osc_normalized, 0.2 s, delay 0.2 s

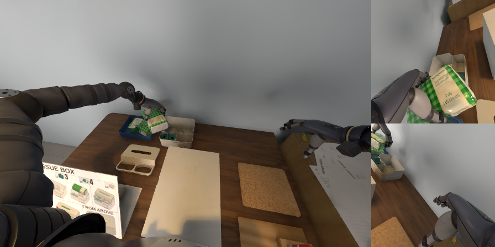R 482 -328 304, 16 7 -98, 89 41 18, 96, tips 15 -12 123, 21 106 124, 4 106 125, -13 107 122, -28 104 102. L 603 285 194, -2 2 -100, -63 78 3, 77, tips 16 6 124, 21 -86 125, 4 -85 125, -13 -88 121, -28 -90 109. Base. Head 12 46. Camera 130 17 684, 68 14 -72, 20 -98 0

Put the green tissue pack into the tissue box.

[-0.002, -0.001, 0.001, 0.000, 0.000, 0.000, -1.00, 0.000, 0.000, 0.000, 0.000, 0.000, 0.000, 0.000, 0.000, 0.000, 0.000, 0.000, 0.000, 0.000, 0.000, 0.000, 0.000, 0.000, 0.000, 0.000, 0.000, 0.000, -0.28, 0.000, 0.000, 0.000, 0.000, 0.000, 0.000, 0.000, 0.000, 0.000, 0.000, 0.000, 0.000, 0.000, 0.000, 0.000, 0.000, 0.000, 0.027, 0.000, 0.000]
